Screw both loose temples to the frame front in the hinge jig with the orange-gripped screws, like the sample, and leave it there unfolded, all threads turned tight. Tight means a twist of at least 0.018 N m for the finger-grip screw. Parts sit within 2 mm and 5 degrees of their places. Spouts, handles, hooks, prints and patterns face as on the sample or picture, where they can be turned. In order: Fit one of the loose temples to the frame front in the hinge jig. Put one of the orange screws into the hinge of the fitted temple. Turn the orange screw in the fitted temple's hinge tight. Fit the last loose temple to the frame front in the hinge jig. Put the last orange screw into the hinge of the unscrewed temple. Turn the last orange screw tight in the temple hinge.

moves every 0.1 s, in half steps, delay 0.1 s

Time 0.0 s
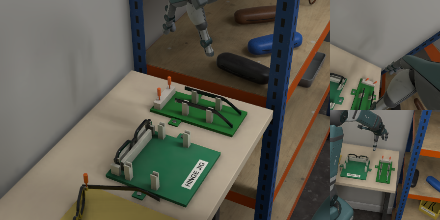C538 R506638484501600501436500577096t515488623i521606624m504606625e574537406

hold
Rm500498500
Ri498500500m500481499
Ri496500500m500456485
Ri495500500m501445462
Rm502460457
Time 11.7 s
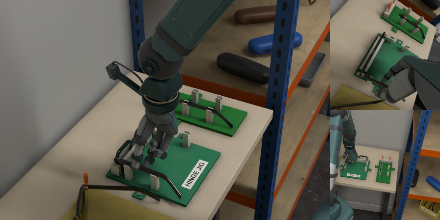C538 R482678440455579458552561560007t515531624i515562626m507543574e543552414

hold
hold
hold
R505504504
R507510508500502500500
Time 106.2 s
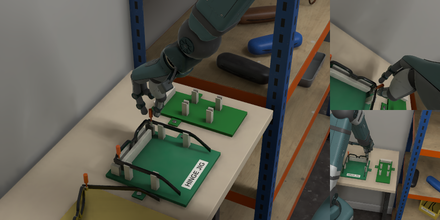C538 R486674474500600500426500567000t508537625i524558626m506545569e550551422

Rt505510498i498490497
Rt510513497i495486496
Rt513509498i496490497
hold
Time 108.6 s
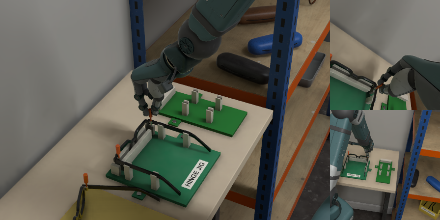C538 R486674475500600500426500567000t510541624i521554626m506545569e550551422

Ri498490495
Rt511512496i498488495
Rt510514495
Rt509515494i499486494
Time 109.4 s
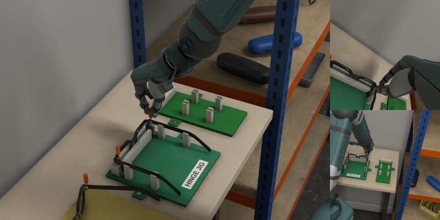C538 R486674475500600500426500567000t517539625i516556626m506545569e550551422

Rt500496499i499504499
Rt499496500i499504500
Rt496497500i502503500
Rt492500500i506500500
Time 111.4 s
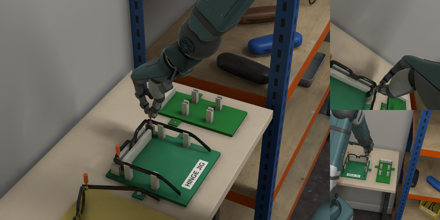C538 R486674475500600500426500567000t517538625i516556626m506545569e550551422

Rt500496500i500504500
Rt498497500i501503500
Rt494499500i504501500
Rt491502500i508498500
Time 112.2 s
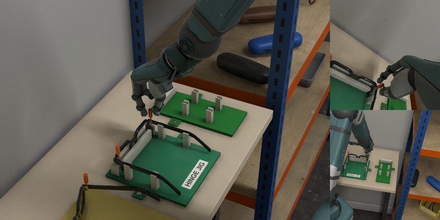C538 R486674475500600500426500567000t508541624i525554625m506545569e550551422

Rt511513497i495486496
Rt512508498i497491497
Rt512509497
Rt512511497i498490496
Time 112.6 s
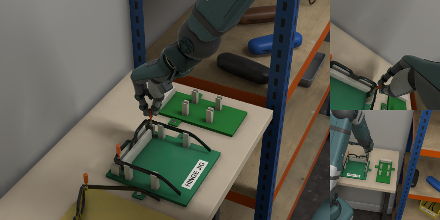C538 R486674475500600500426500567000t510541624i521553626m506545569e550551422

Rt511512496i498489495
Rt511513495i498487494
Rt511515494
Rt510516494i500486494
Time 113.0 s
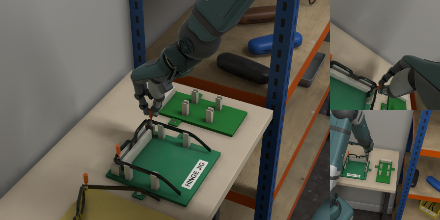C538 R486674474500600500426500567000t512539624i518554626m506545569e550551422

hold
Rt508517493
Rt501498499i498502500
Rt501495500i498505500
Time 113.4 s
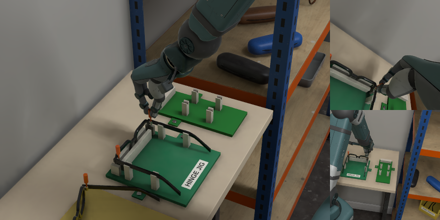C538 R486674475500600500426500567000t516538624i517556626m506545569e550551422

Rt500496500
Rt496498500i503502500
Rt492501500i507499500
Rt490503500i509497500
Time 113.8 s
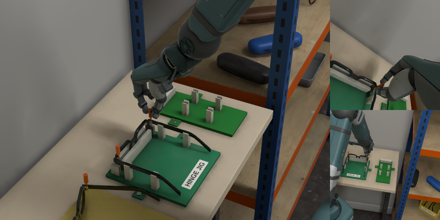C538 R486674475500600500426500567003t514535624i518560626m506545569e550551422

Rt493505500i506496500
Rt500508499i501493499
Rt508512498i497488497
Rt511514497i495485495
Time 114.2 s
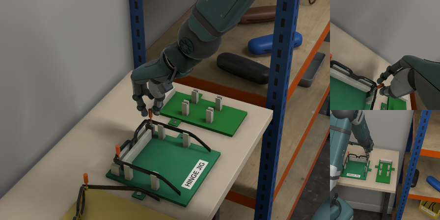C538 R486674475500600500426500567000t508542624i524553626m506545569e550551422

Rt512508498i496491497
Rt512508497i497491496
Rt512510497
Rt511512495i498489495
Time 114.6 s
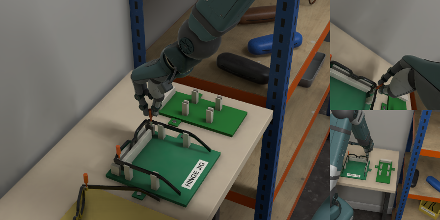C538 R486674475500600500426500567000t511540625i521554626m506545569e550551422

Rt510514495i498488495
Rt510515494i499486494
hold
Rt507516493
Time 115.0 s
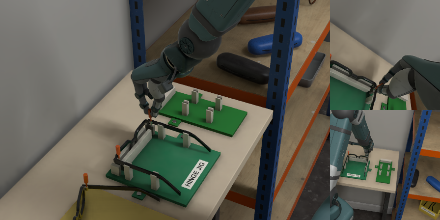C538 R486674475500600500426500567000t517539625i516556626m506545569e550551422

Ri502484494
Rt499499500i499500500
Rt499496500i500503500
Rt499495500i500504500
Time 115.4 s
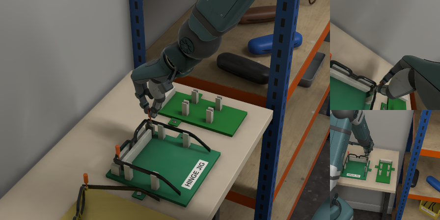C538 R486674475500600500426500567000t517537624i516558626m507545569e550551422

Rt497497499i502503499
Rt493499500i505501500
Rt491503500i508498500
Rt492505500i508496500
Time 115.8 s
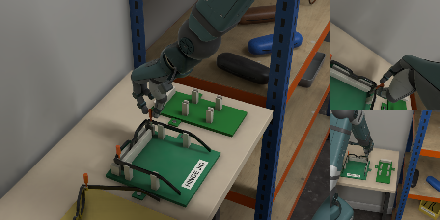C538 R486674474500600500426500567002t510535624i521559626m506545569e550551422

Rt497507499i503494499
Rt505510499i498490498
Rt510513497i495486496
Rt513509498i496490497
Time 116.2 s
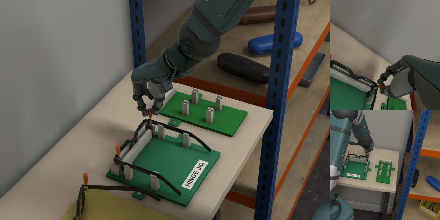C538 R486674475500600500426500567000t509542624i524553625m506545569e550551422

hold
Rt512509497
Rt511511496i498489495
Rt511513495
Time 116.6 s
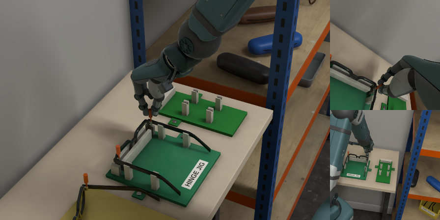C538 R486674475500600500426500567000t511540624i521554626m506545569e550551422

Ri498487494
Rt510515494
Ri499485494
hold
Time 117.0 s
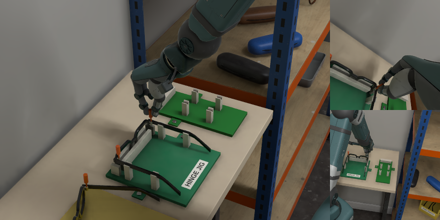C538 R486674475500600500426500567000t513539624i517555626m506545569e550551422

Rt504500500i499501500
Rt503498500i500503500
Rt503496500i499505500
Rt501497500i500503500
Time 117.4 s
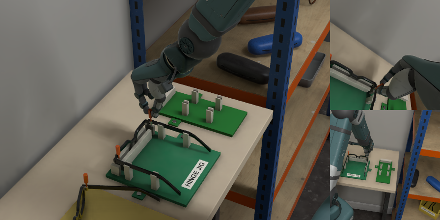C538 R486674475500600500426500567001t516536625i516559626m507545569e550551422

Rt496498500i504501500
Rt492501500i508499500
Rt491504500i509497500
Rt494506499i505495499
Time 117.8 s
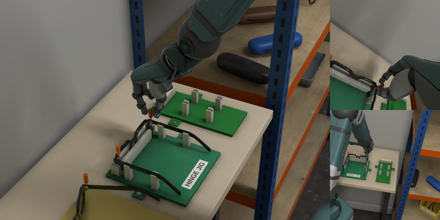C538 R486674475500600500426500567002t510535625i522559626m506545569e550551422

Rt502509498i500492498
Rt509512497i496487496
Rt511513497i495486496
Rt512508498i496490497
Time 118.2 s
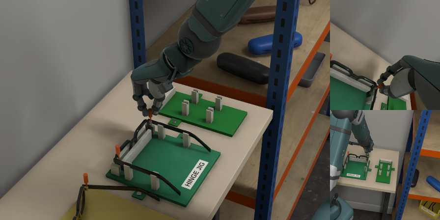C538 R486674475500600500426500567000t509542624i523553625m506545569e550551422

Rt512509498
Rt512510497
Rt512512496i498489495
Rt511513495i498488495
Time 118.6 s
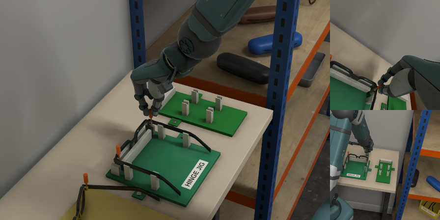C538 R486674474500600500426500567000t511540624i520553626m506545569e550551422

Rt511515494
Ri500487494
Rt510516494i500486494
Ri501486494
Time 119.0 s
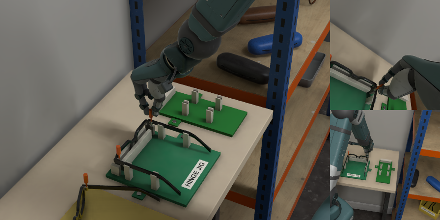C538 R486674474500600500426500567000t510539624i517554625m506545569e550551422

R502500501t507513495i501489495
Rt507504498i500498498
Rt507496500i498506500
Rt507496501i499507501
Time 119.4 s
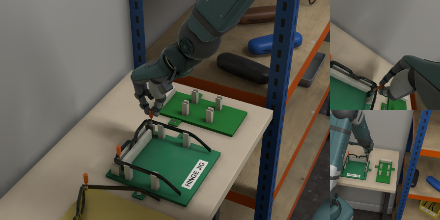C538 R486674475500600500426500567000t512537624i516556625m507545569e550551422

hold
Rt501498500
hold
Rt500501500
Rt499500500i500499500m500500502
Rt499499500
Rt499499500m500500502
R500498500t499492500i499508499m500500502
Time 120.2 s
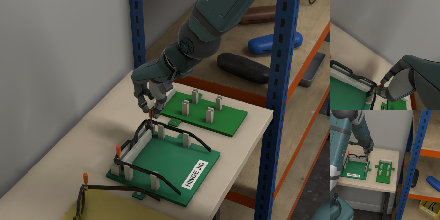C538 R486674475500600500426500567003t516534624i516560626m507545571e550551422

R500494500t500488500i500512499
R500488500t500490500
R503478497i500506500m500499501
R509468495
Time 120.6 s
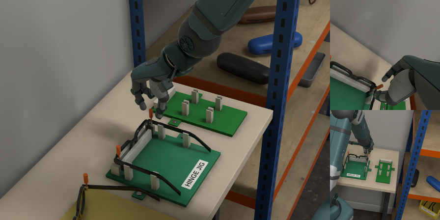C538 R486672475500600500426500567019t515523624i516571625m507545573e552550421

R520458489
R530454483500502500500m500500501
R536458479
R536466479
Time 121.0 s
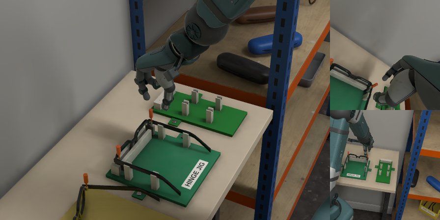C538 R491663472499600500426499568021t515522624i515572625m507544574e559544415

R526476486498502499500
R518486490
R508494497
R503498499
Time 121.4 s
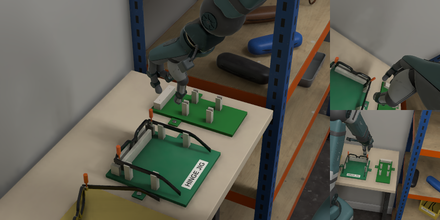C538 R496659469500600500427500568021t515522624i515572625m507544574e563542412

hold
hold
hold
hold
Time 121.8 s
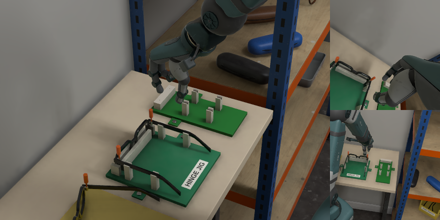C538 R496659469500600500427500568021t515522624i515572625m507544574e563541411

hold
hold
hold
hold
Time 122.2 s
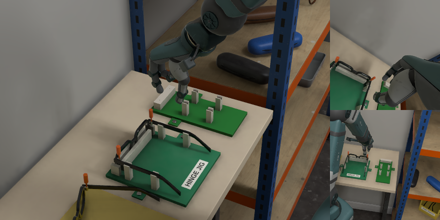C538 R496659469500600500427500568021t515522624i515572625m507544574e563541411

done
